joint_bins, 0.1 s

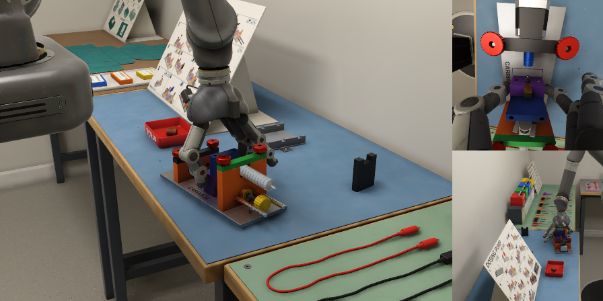R joints -33 43 -17 128 33 15 -27, 440 102 50, 1 -6 -100, 99 14 0, 59, tips 0 -43 176, 30 108 170, 0 40 178, -30 109 170. Torso joints 858. Camera -17 -755 494, 45 81 -38, 87 -49 -2

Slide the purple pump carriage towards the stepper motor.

129 128 130 127 128 129 128 73 128 128 128 128 128 128 128 128 128 128 127 129 128
